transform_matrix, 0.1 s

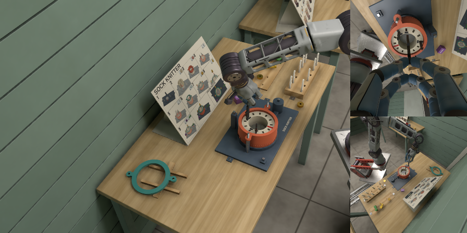R 764 -118 272, -34 -28 -90, 60 -80 2, 0, tips 18 -5 146, 18 10 146, -18 4 145, -18 -5 145. Camera 1029 940 1335, 2 -69 -72, -99 8 -10
matrix: 0.727 0.595 -0.342 0.764 0.527 -0.803 -0.277 -0.118 -0.440 0.021 -0.898 0.272; gripper: 0.000; thumb: 0.018 -0.005 0.146; index: 0.018 0.010 0.146; middle: -0.018 0.004 0.145; ring: -0.018 -0.005 0.145

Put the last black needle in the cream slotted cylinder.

matrix: 0.695 0.627 -0.352 0.789 0.559 -0.779 -0.284 -0.094 -0.452 0.001 -0.892 0.266; thumb: 0.018 0.017 0.132; index: 0.018 -0.025 0.124; middle: -0.018 -0.026 0.124; ring: -0.018 0.025 0.125
